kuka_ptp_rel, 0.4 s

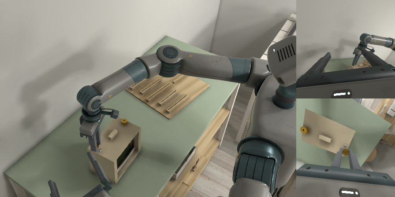R joints 97 -15 -98 51 -79 86 -123, 648 197 206, 0 0 -100, -15 99 0, 25. L joints -13 68 34 117 -63 40 -10, 570 437 408, 77 -63 -12, -54 -74 41, 128. Torso joints 723. Base. Camera 180 840 1223, 27 -67 -70, -91 -40 4

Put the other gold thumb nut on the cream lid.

R: PTP_REL {A1 0.06, A2 0.24, A3 0.03, A4 0.37, A5 0.01, A6 0.00, A7 0.13}
R: GRIP(0.0)
